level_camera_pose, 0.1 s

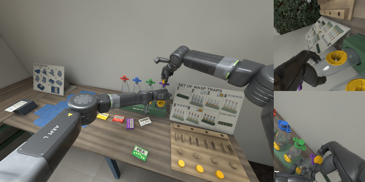R 187 332 566, 0 100 -1, 1 1 100, 22, tips 13 28 124, 23 64 125, 6 67 125, -10 43 56, -22 42 51. L 188 439 560, 25 37 89, -96 0 27, 53, tips 15 -14 125, 24 -82 126, 6 -80 125, -10 -43 56, -22 -41 51. Base. Head 0 36. Camera 644, 0 59 80, 100 0 0
R547583392500600499501501600022t500500500i500500500m500500500r500500500l500500500 L547610390525537589404500527053t500500500i500500500m500500500r500500500l500500500 B500500500 E500500

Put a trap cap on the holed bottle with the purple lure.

R547583392500600499550501587007t503524492i498491497m499486494 L547610390525537589404500527038t502469493i498518498m500514497 E501500
